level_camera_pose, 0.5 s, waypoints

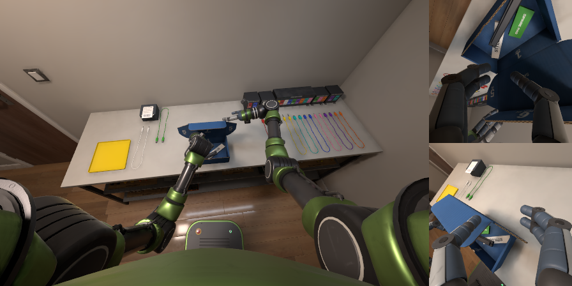R 89 684 605, -67 61 42, 70 32 64, 68, tips 0 -43 145, 12 42 146, -12 42 147. L -45 744 459, 29 87 39, -73 -5 68, 34, tips 0 26 145, 12 -25 146, -12 -25 146. Base. Head 0 58. Camera 1739, 0 85 53, 100 0 0
R522671401433561542570532564068t500500500i500500500m500500500 L489686365529587539427495568034t500500500i500500500m500500500 B500500500 E500500

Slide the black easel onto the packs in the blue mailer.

R522671401433561542570532564067t500501500m500501500 L496705368501598520461482590034t500501500 E501500
